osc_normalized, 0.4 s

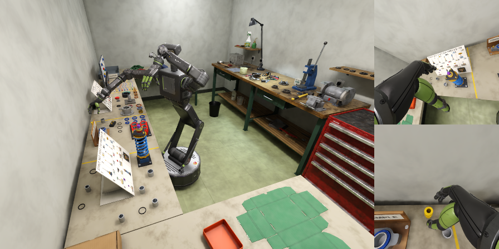R 614 -501 148, 36 32 -88, 66 -75 0, 61, tips 15 8 125, 23 85 126, 6 85 125, -10 40 66, -21 39 59. L 460 241 542, 0 0 -100, -100 0 0, 96, tips 15 12 123, 21 -106 124, 4 -106 125, -13 -107 122, -28 -104 102. Base. Camera 1128 1185 929, -63 -59 -51, -68 73 0

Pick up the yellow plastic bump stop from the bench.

[0.112, -0.037, -0.297, 0.037, -0.018, -0.061, -0.28, 0.000, 0.000, 0.000, 0.000, 0.000, 0.000, 0.000, 0.000, 0.000, 0.000, 0.000, 0.000, 0.000, 0.000, 0.000, 0.002, -0.001, 0.000, 0.000, 0.000, 0.000, -1.00, 0.000, 0.000, 0.000, 0.000, 0.000, 0.000, 0.000, 0.000, 0.000, 0.000, 0.000, 0.000, 0.000, 0.000, 0.000, 0.000, 0.000, 0.000]
